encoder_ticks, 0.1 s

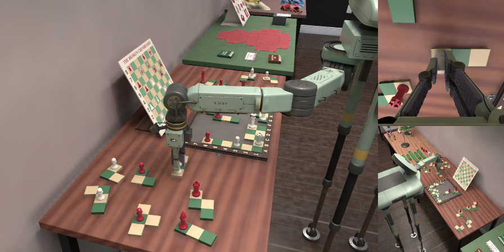R joints -69 97 94 61 82 90 7, 738 405 50, 0 0 -100, 2 -100 0, 11. Torso joints 617. Base. Camera 512 1240 731, 19 -83 -53, -97 -22 1
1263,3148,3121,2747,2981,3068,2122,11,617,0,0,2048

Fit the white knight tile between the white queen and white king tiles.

1265,3163,3112,2740,2971,3083,2126,0,617,0,0,2048
